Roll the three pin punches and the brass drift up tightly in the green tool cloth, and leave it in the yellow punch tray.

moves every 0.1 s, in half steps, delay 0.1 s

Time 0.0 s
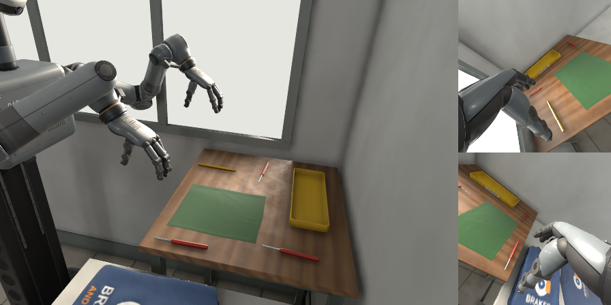C529 R453606415499600500596501472096t517487622i529606624m506607625r482607621e384574345 L482597508501600500404501529096t517513622i529394623m506393625r482393621e412610563

hold
Lm500502500
Lm500519499r501511502
Lm500544486r504542495
Li500501500m500555464r505563468
Lm500542457r504552450
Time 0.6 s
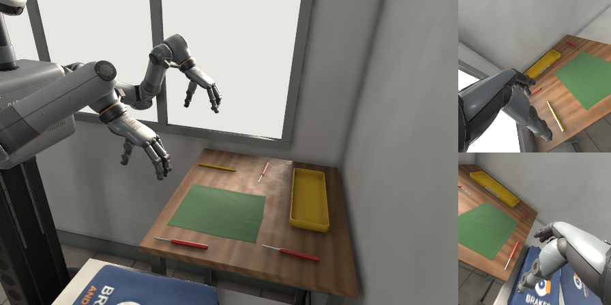C529 R453606415499600500596501472096t517487622i529606624m506607625r482607621e384574345 L482597508501600500404501529086t517513622i529394623m506426618r485422621e412610563

Lr501525456
Lm500505486
Lm500502493r500501493
Lm500500495r500499495
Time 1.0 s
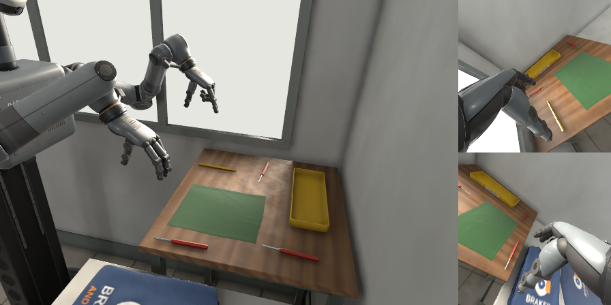C529 R453606415499600500596501472096t517487622i529606624m506607625r482607621e384574345 L482597508501600500404501529071t517513622i529395624m506456579r487461571e412610563

Rm500498500
Rm500481499r501490501
Rm500456486r504458495
Ri500499500m500444464r505437468
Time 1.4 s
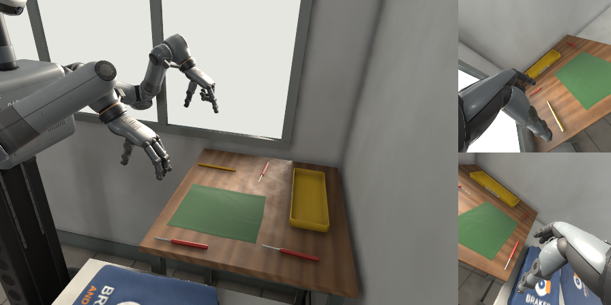C529 R453606415499600500596501472092t517487622i529606624m506585622r483592622e384574345 L482597508501600500404501529071t517513622i529395624m506456575r487460567e412610563

Rm500458457r504448448
Rm500481468r501476454
Rr500496476
Rm500498494r500500492
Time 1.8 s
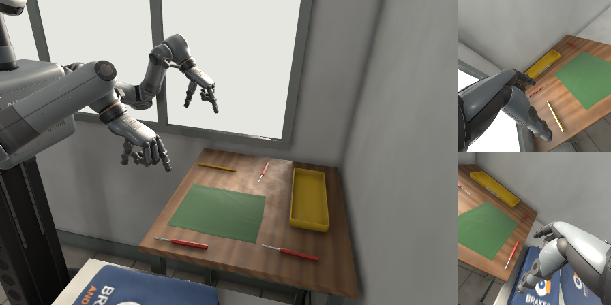C529 R453606415499600500596501472071t517487622i529605624m506544580r487540572e384574345 L482597508501600500404501529071t517513622i529395624m506456575r487460567e412610563

Rm500500496
R500496500 L500496500
R500484500e500484500 L500484500e500484500
R500470500e500468500 L500470500e498470500
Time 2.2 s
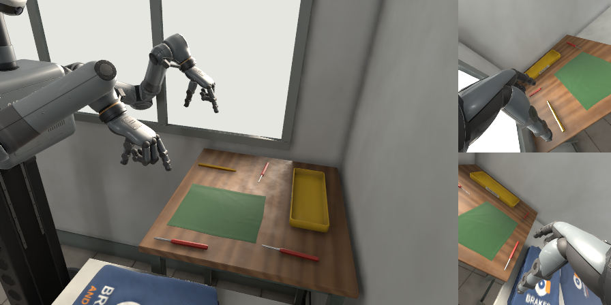C529 R453605415499600500596501472071t517487622i529605624m506544575r487540567e384574345 L482596508500600500404500529071t517513622i529395624m506456575r487460567e412610563

R498458500e500458500 L498458500e500458500
R498450500e500456500 L498448500e504454501
R500448500e502456500 L500448500e504454499
R500454500e500456500 L500454500e502456500
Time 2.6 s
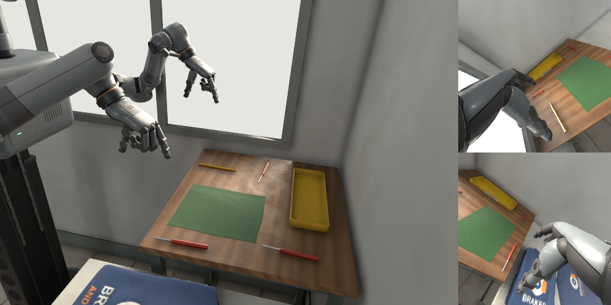C529 R453595415499600500596500472071t517487622i529605624m506544575r487540567e384565345 L482586508501600500404501529071t517513622i529395624m506456575r487460567e413602563

R500460500e500458500 L500460500e500460500
R500462500e500460500 L500462500e498460500
R500458500e500458500 L500458500e500458500
R498458500e500458500 L498458500e500460500
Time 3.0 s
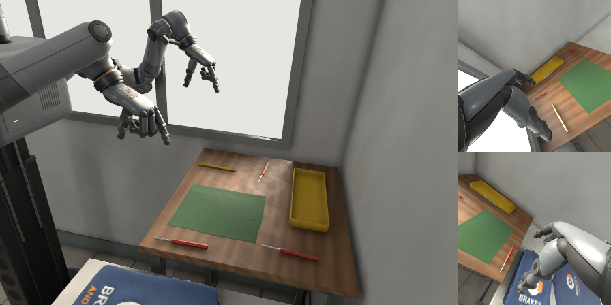C529 R453586415499600500596501472071t517487622i529605624m506544575r487540567e384556345 L482577508500600500404501529071t517513622i529395624m506456575r487460567e413592563

R498460500e500460500 L500460500e500460500
R500462500e500462500 L500462500e498460502
R500470500e500464500 L500470502e494466501
R500482500e498476500 L500482500e494478501
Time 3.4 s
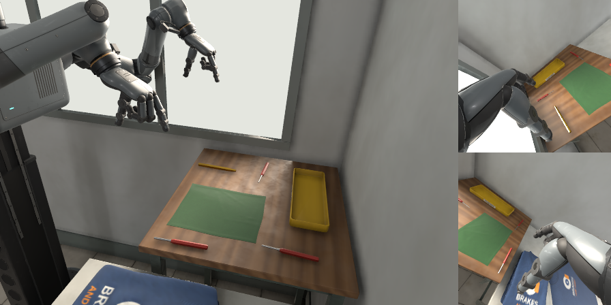C529 R453577415499600500596501472071t517487622i529605624m506544575r487540567e384547345 L482568508501600500404501529071t517513622i529395624m506456575r487460567e413583563

hold
R500500500
hold
L500498500
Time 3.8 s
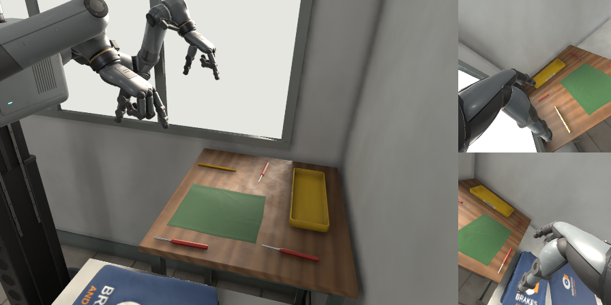C529 R453576415499600500596501472071t517487622i529605624m506544575r487540567e384544345 L482567508500600500404501529071t517513622i529395624m506456575r487460567e412581563

hold
hold
R497504508506500501500
R493512519516502502500e496506497
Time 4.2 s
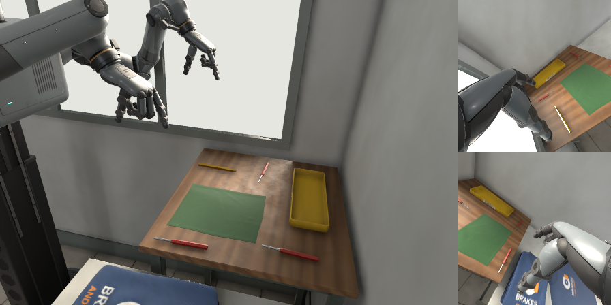C529 R453576415499600500596501472071t517487622i529605624m506544575r487540567e384544345 L482567508501600500404501529071t517513622i529395624m506456575r487460567e412581563

R487520533527504506500e493510495
R480526544539508510500e487518490
R474528557551512513500e487522494
R466524568560518519500e485530492
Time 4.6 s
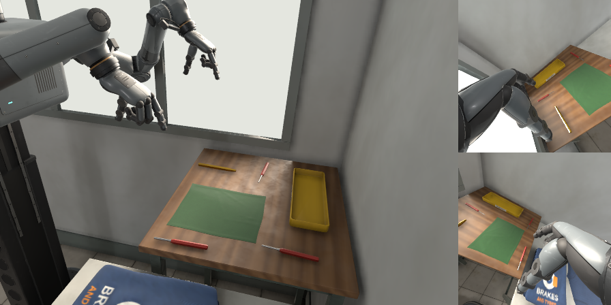C529 R449581424494597524594513470071t517487622i529605624m506544575r487540567e383546344 L482567508500600500404501529071t517513622i529395624m506456575r487460567e412580563

R461516575571524526500e479532489
R458506579580530536500e475536488
R460490579589538543500e469538488
R465474572595548554500e464540487
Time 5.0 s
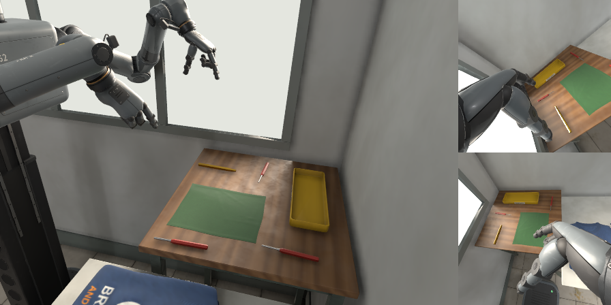C529 R440582442486567573580551469071t517487622i529605624m506544575r487540567e379553342 L482567508501600500404501529071t517513622i529395624m506456575r487460567e412581563

R475460561601556567500e461542488
R492450539604562578500e457542490
R512448514606566590500e453544491
R534454487607570600500e449542491
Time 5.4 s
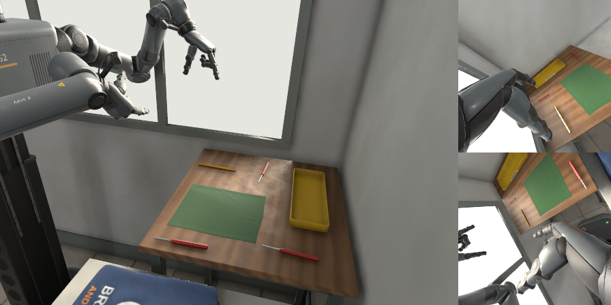C529 R437571455510496599531595501071t517487622i529605624m506544575r487540567e371562340 L482567508500600500404501529071t517513622i529395624m506456575r487460567e412581563

R552472459606572606500e447540492
R562498432607574614500e444538496
R565532412607574616500e442536496
R559566399605576616500
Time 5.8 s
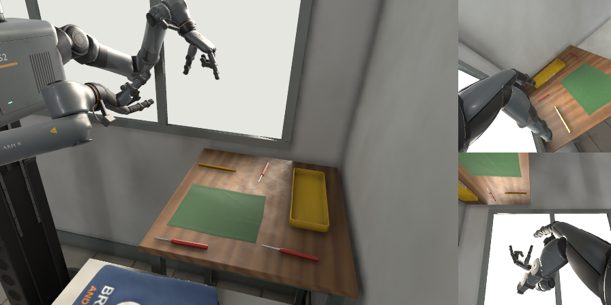C529 R451566443577468555477566572071t517487622i529605624m506544575r487540567e360570338 L482567508500600500404501529071t517513622i529395624m506456575r487460567e412580563

R544600391601578614500
R522626390596578609500
R497644396590578602500e445522504
R473650407581578595500
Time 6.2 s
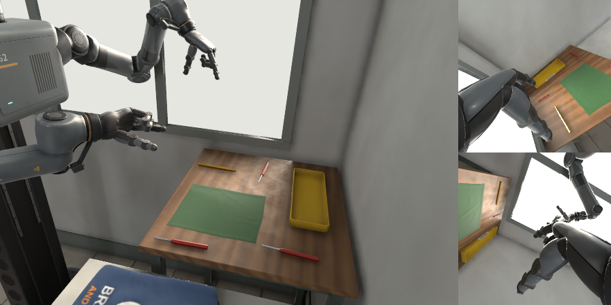C529 R460591418595530497508486599071t517487622i529605624m506544575r487540567e348576338 L482567508500600500404501529071t517513622i529395624m506456575r487460567e412581563

R451652418574578589500
R433644434563574582500e457508504
R423628448552570572500e463502503
R419612458541564565500e467502503
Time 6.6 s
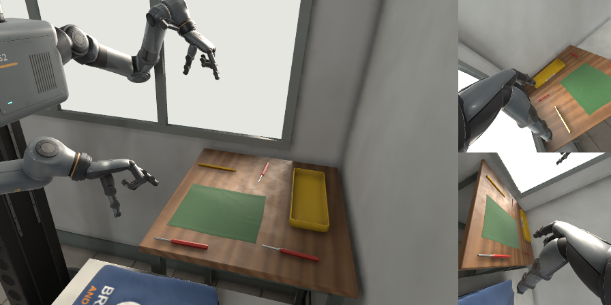C529 R447625401549586486573468560071t517487622i529605624m506544575r487540567e337578339 L482567508501600500404501529071t517513622i529395624m506456575r487460567e412581563

R422592469533554553500e473502504
R430574478524546544500e480500501
R441554486515536535500
R457536492511524524500
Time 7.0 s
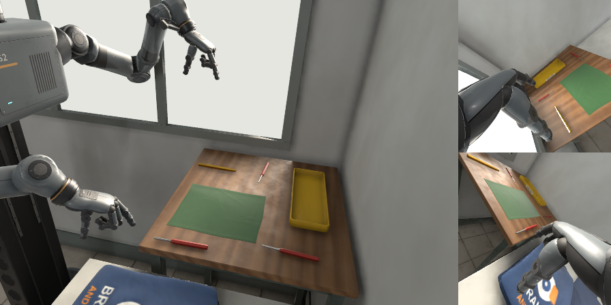C529 R429644395509600497597492521071t517487622i529605624m506544575r487540567e331579340 L482567508501600500404501529071t517513622i529395624m506456575r487460567e412581563

R476520497506514513500
R492506499
hold
hold
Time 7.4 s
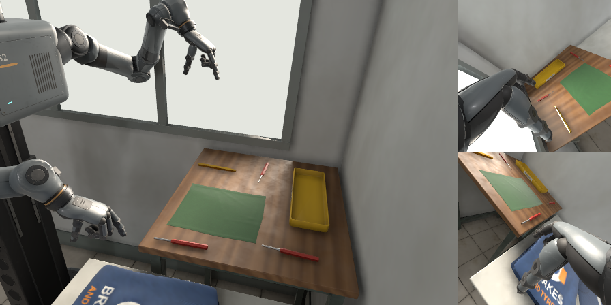C529 R425648395500600500599500512071t517487622i529605624m506544575r487540567e329579340 L482567508501600500404501529071t517513622i529395624m506456575r487460567e412581563

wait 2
L502506498
L511522492498496502500e502516488
L523544483493494505500e506532473
L533568470493492507500e505544462
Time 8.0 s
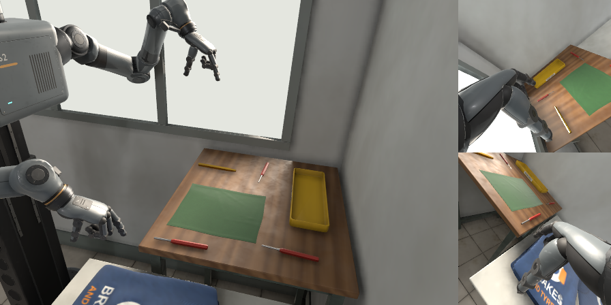C529 R424647395500600500599500512071t517487622i529605624m506544575r487540567e329579340 L483569507500600499404500528071t517513622i529395624m506456575r487460567e412582562

L537590455493490509500e505552452
L535610436492488511500e503562438
L526624415497490510500e499568423
L514630391499494508500e492568412
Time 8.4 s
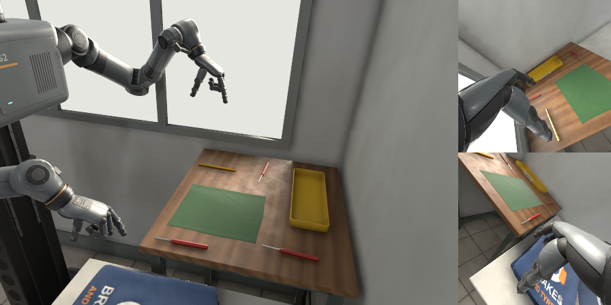C529 R425647395500600500599500512071t517487622i529605624m506544575r487540567e329579340 L490588498493599493402494521071t517513622i529395623m506456575r487460567e413593552

L496628370501498504500e488564403
L479616353506502501500e482556398
L462600341507506497500e479548396
L450578339505510493500e474538397
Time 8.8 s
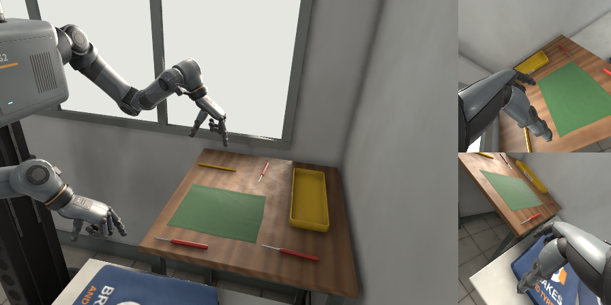C529 R425647395500600500599500512071t517487622i529605624m506544575r487540567e329579340 L490615471488599494402489519071t517513622i529395623m506456575r487460567e411607531

L441556346505512491500e473528405
L439534362504514488500e473518417
L442520383504514488500e475512432
L454508411502512488500e479506449
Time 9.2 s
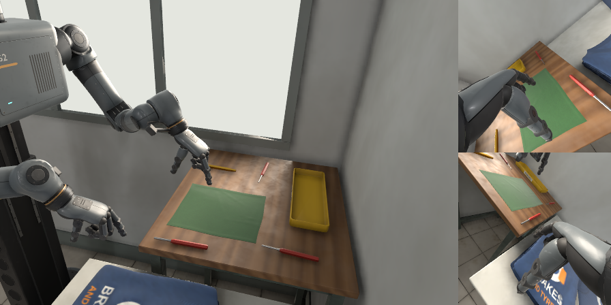C529 R425647395500600500599500512071t517487622i529605624m506544575r487540567e329579340 L479628438494600499404494527071t517513622i529395623m506456575r487460567e406613511

L468500441499508492500e484504467
L484500473
L495500493
L500500500
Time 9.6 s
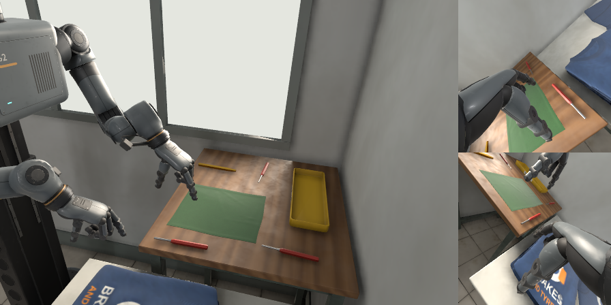C529 R425648395501600500599499512071t517487622i529605624m506544575r487540567e329579340 L471629424500600500405500532071t517513622i529395623m506456575r487460567e403614503

hold
hold
B500500502
B500500509
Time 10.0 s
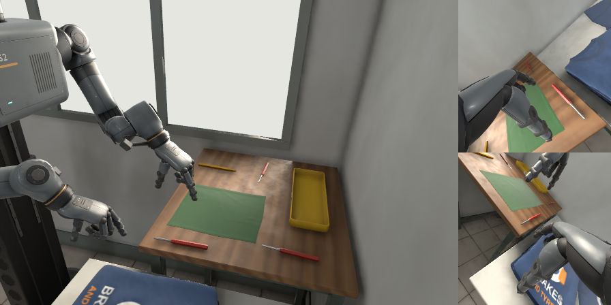C529 R425647395500600500599500512071t517487622i529605624m506544575r487540567e329579340 L471629424500600500405500532071t517513622i529395623m506456575r487460567e403614503

B501500520
B502500533
L503500505 B502500543
R503500505500500502500 B503500552
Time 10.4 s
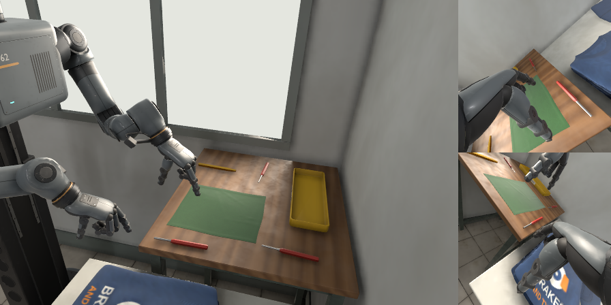C529 R428647399501600500598499517071t517487622i529605624m506544575r487540567e336579340 L473629430500600500404500527071t517513622i529395623m506456575r487460567e401614506

B503500559
L500500502 B503500566
B503500572
B504500576
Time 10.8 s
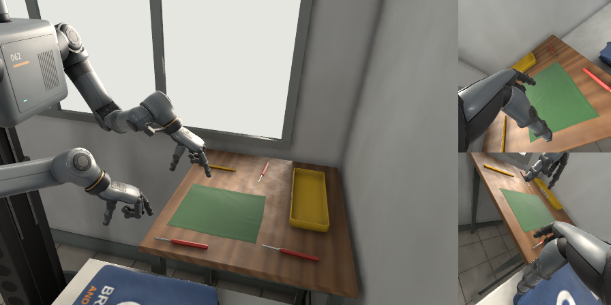C529 R440648416500600500594500534071t517487622i529605624m506544575r487540567e359579341 L479629455500600500401500510071t517513622i529395623m506456575r487460567e394614516

L500500502 B504500578
L500500502 B504500580
B504500580
B504500577
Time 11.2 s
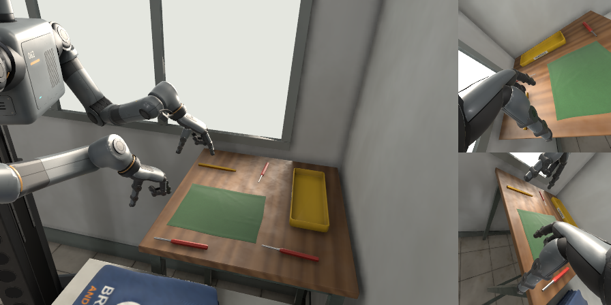C529 R450648441500600500583500555071t517487622i529605624m506544575r487540567e389579349 L479629488500600500401500487071t517513622i529395623m506456575r487460567e382614528

B504500572
B504500566
B503500559
L500500498 B503500551
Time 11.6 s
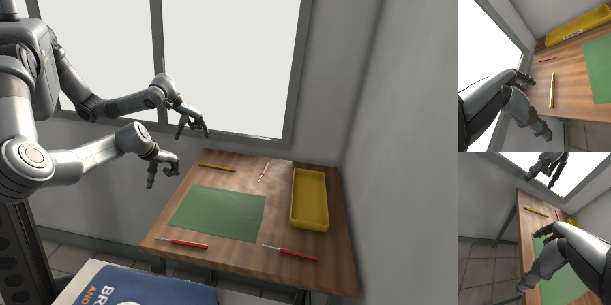C529 R454647469500600500568500574071t517487622i529605624m506544575r487540567e419579367 L470629522500600499407500463071t517513622i529395623m506456575r487460567e365614537

B502500542
B502500532
R500500498 L500498498 B501500521
L501498496 B501500510
